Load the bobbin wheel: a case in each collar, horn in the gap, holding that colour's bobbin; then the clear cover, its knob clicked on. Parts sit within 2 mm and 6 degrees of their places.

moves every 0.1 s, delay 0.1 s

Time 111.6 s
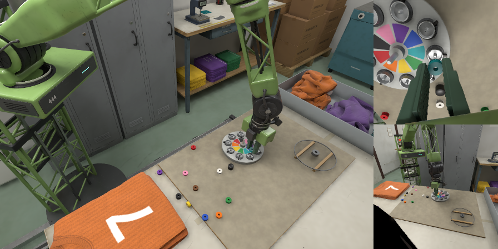C543 R563672392500600500558500419019e513505401

R500513500
R500509500
R500507500
R500504500
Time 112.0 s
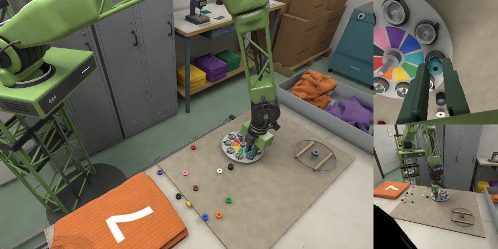C543 R563678392500600500558500419019e515510401

R500504500
hold
hold
hold
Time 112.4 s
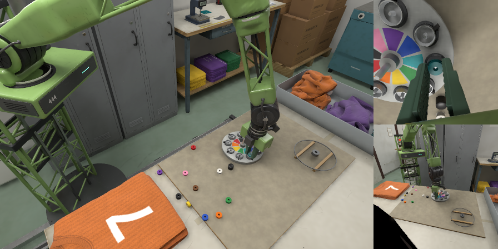C543 R563680392500600500558500419019e516511401

hold
R500500500499500500510
R500499500499500500507
hold
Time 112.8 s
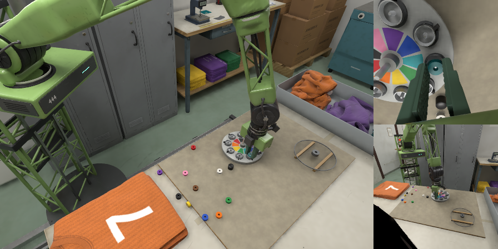C543 R563679392500600499558500419023e516511401

hold
hold
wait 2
R500492500
R499485499500500500507
